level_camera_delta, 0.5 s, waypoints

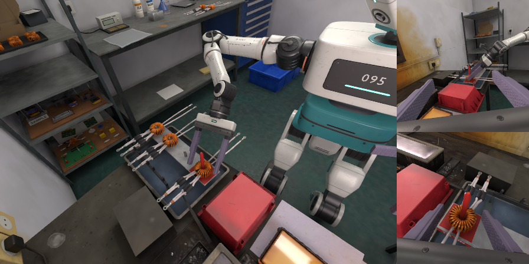R -31 529 358, -35 65 -68, -89 0 45, 84. L 353 365 199, -95 7 32, 32 -1 95, 128. Camera 616, -6 71 70, 100 9 0

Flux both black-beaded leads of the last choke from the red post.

R498518498500500500499 L500499500
